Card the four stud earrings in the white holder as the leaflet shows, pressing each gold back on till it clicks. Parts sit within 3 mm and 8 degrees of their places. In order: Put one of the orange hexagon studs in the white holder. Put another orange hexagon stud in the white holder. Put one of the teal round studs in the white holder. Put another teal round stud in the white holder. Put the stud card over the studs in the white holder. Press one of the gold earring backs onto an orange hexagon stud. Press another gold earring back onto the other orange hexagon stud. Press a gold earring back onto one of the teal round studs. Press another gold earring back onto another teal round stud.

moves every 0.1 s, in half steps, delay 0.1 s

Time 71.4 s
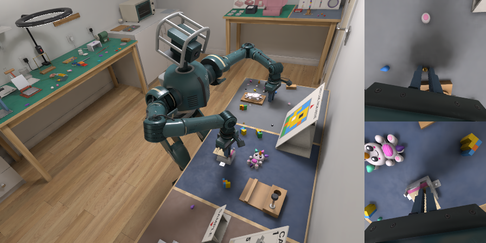C540 R527703422500600500429500429006e457631400 L612712532500600500429500430017e589657604

hold
L500500500
hold
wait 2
R500500500500502500510
R500500500500502500505
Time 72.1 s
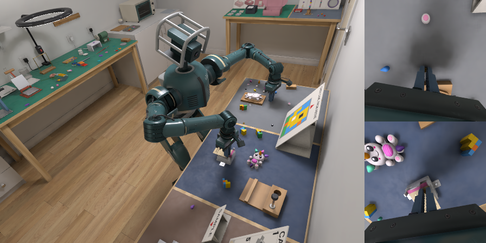C540 R527703422500600500429500429006e457631400 L612712532500600500429500430006e589657604

R500500500500500500500
hold
R496484497 L498480500
R487456493 L496446497
R467448481 L487422483
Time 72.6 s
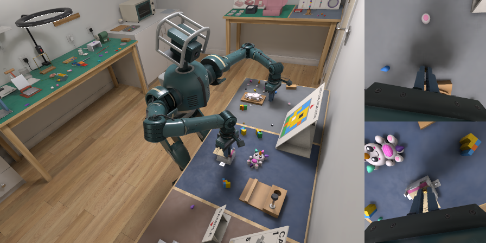C540 R527700421500600500429500430011e455630400 L612710532500600500429500430006e589657603

R438468463 L471418462500502500500
R420488450500500500506e407512498 L455438440500504500500
R413498446e400518502 L442466423500504500500
R412500448 L436488414500506500500
R411502446 L432496409
